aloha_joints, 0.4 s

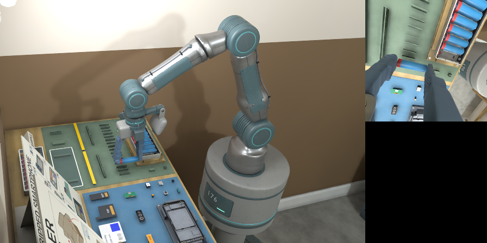R joints 22 16 108 0 62 -90, 455 -169 61, -11 5 -99, -92 36 12, 63. Torso joints 36. Base. Camera 1198 658 958, -63 -55 -55, -71 69 13
[0.380, 0.286, 1.886, 0.005, 1.086, -1.578, 0.70, 0.036, 0.000, 0.000, 0.000]

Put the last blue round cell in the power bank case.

[0.446, 0.150, 2.068, -0.006, 1.042, -1.637, 0.66, 0.036, 0.000, 0.000, 0.000]
